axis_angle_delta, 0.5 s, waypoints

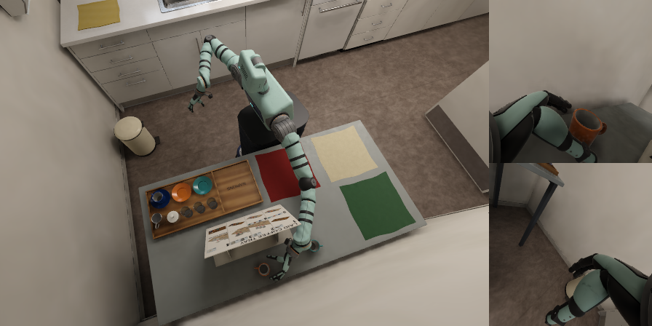R 403 -292 839, -5 1 -100, 100 0 -5, 72, tips 13 -3 105, 18 81 105, 3 82 106. L 483 772 890, 84 -32 -44, -38 -93 -3, 80, tips 13 7 104, 18 -85 106, 4 -86 105. Base. Camera 557 690 2066, -18 -35 -92, -88 48 -2

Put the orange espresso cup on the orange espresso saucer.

right position: 0.0 0.0 0.0; gripper: 7.2; thumb: 0.0 0.0 0.0; index: 0.0 0.0 0.0; middle: 0.0 0.0 0.0
left position: 2.7 -0.6 -0.9; rotation: -0.20 -0.87 0.45 0.1; gripper: 8.0; thumb: 0.0 0.0 0.0; index: 0.0 0.0 0.0; middle: 0.0 0.0 0.0
base: 0.0 0.0 0.0
